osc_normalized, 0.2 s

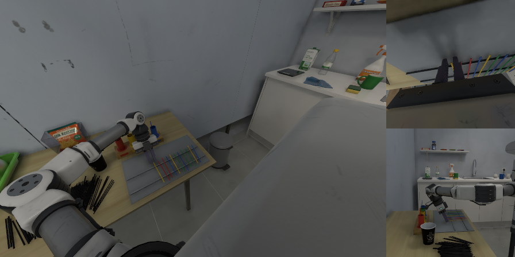R 674 -162 23, -42 4 -90, -11 -99 0, 13. Base. Camera 234 -56 570, 58 -50 -64, -66 -75 0

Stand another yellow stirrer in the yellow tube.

[-0.002, 0.000, -0.018, 0.000, 0.000, 0.000, 0.76, 0.000, 0.000, 0.000]
